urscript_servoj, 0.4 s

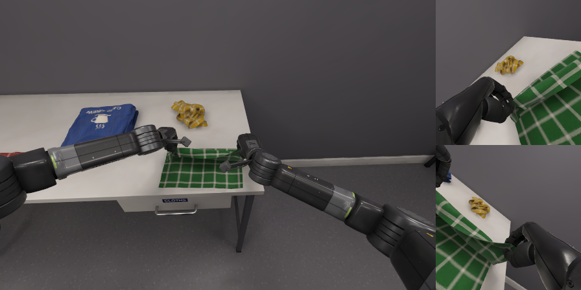R joints 44 33 -64 99 -5 -58 69, 579 -117 945, 46 3 -89, 89 6 46, 0, tips 15 44 122, 21 55 125, 4 55 124, -13 51 122, -28 53 109. L joints 74 34 -94 84 33 -49 68, 611 139 937, 17 -2 -99, -98 11 -17, 0, tips 16 -44 122, 21 -56 125, 4 -54 124, -13 -51 121, -28 -54 109. Torso joints 389. Base. Head -3 45. Camera 75 -4 1484, 71 -4 -71, -5 -100 0
servoj([0.7599, 0.5737, -1.1147, 1.7230, -0.0917, -1.0060, 1.2072]) # right
rq_move(255) # right
set_thumb([0.015, 0.044, 0.122]) # right
set_index([0.021, 0.055, 0.125]) # right
set_middle([0.004, 0.055, 0.124]) # right
set_ring([-0.013, 0.051, 0.122]) # right
set_little([-0.028, 0.053, 0.109]) # right
servoj([1.2917, 0.5905, -1.6441, 1.4741, 0.5799, -0.8569, 1.1937]) # left
rq_move(255) # left
set_thumb([0.016, -0.044, 0.122]) # left
set_index([0.021, -0.056, 0.125]) # left
set_middle([0.004, -0.054, 0.124]) # left
set_ring([-0.013, -0.051, 0.121]) # left
set_little([-0.028, -0.054, 0.109]) # left
set_torso([0.389])
set_base([0.000, 0.000, 0.0000])
set_head([-0.0512, 0.7805])

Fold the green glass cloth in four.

servoj([0.6889, 0.5618, -1.1202, 1.7493, -0.1455, -1.0625, 1.2440]) # right
set_thumb([0.016, 0.054, 0.118]) # right
set_index([0.020, 0.047, 0.122]) # right
set_middle([0.004, 0.053, 0.123]) # right
servoj([1.2887, 0.5837, -1.6616, 1.4644, 0.7143, -0.8934, 1.1183]) # left
set_thumb([0.016, -0.051, 0.119]) # left
set_index([0.021, -0.049, 0.122]) # left
set_middle([0.004, -0.053, 0.123]) # left
set_base([0.000, 0.000, 0.0001])
